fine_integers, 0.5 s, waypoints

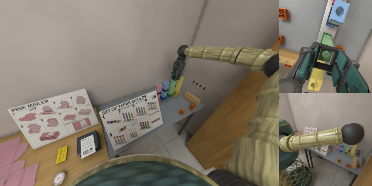R 820 -453 250, -1 1 -100, 95 33 -1, 37. Base. Camera 133 -14 720, 73 -11 -67, -15 -99 0
81965,-45322,25024,-18139,-25470,-45,3678,0,0,0

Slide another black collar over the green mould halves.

81988,-45286,19812,-18148,-25476,-55,3105,-9,0,-3
